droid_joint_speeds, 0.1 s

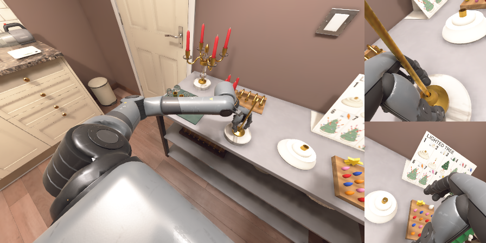R joints 82 100 -52 116 -93 84 -126, 491 -257 328, 1 1 -100, 97 -26 0, 96, tips 17 -13 122, 29 106 123, 6 107 125, -18 107 121. L joints 42 50 -48 112 58 -59 35, 569 46 64, -15 -22 -97, -86 52 2, 22, tips 25 -18 124, 26 -76 124, 6 -36 73, -13 -35 64. Torso joints 570. Base. Head 38 50. Camera 111 47 540, 51 39 -77, 61 -79 0

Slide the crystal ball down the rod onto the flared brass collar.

[0.00, -0.01, 0.00, 0.00, 0.00, 0.01, 0.00, 0.00, 0.000, 0.000, 0.000, 0.000, 0.000, 0.000, 0.000, 0.000, 0.000, 0.000, 0.000, 0.000, 0.01, 0.06, 0.06, -0.05, 0.13, 0.01, -0.12, 0.77, 0.000, 0.000, 0.000, 0.000, 0.000, 0.000, 0.000, 0.000, 0.000, 0.000, 0.000, 0.000, 0.000, 0.000, 0.000, 0.00, 0.00, 0.00]
